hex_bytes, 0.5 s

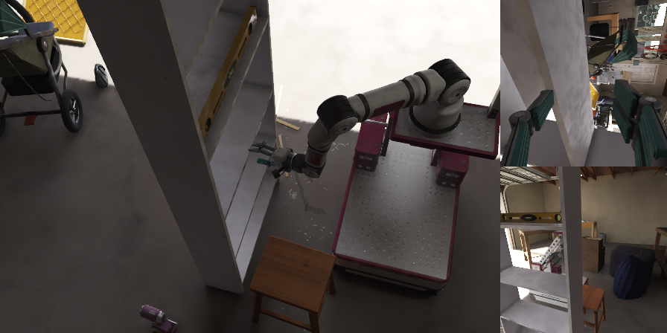R -105 1617 1108, -82 31 47, -25 -95 20, 70. Camera 2494, -7 84 54, 100 8 0

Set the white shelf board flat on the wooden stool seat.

54251497A4719727576AF
